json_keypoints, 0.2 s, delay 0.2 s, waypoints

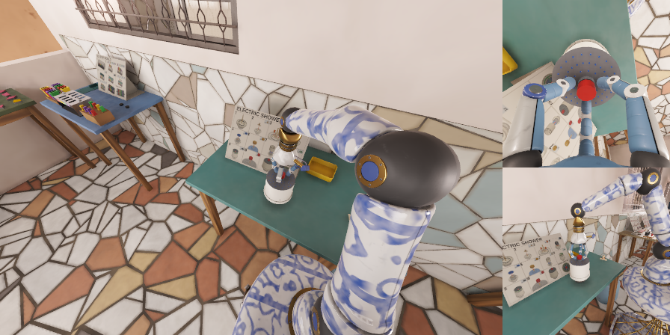R 467 202 996, 0 0 -100, -44 90 0, 38, tips 0 -27 147, 23 14 147, -23 14 147. Base. Camera 14 177 1527, 63 22 -75, 33 -94 0
{"arm": {"points": [466.8, 202.2, 1116.2, 479.6, 176.2, 996.2, 453.8, 228.3, 996.2], "thumb": [0.0, -27.3, 146.6], "index": [23.4, 13.7, 146.6], "middle": [-23.2, 13.7, 146.6]}, "base": [0.0, 0.0, 0.000]}

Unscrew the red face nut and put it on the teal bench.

{"arm": {"points": [467.0, 201.7, 1115.6, 454.1, 175.1, 995.7, 478.4, 228.6, 995.6], "thumb": [0.0, -27.8, 146.1], "index": [23.9, 13.6, 146.7], "middle": [-23.6, 14.2, 146.0]}, "base": [0.3, 0.2, 0.000]}
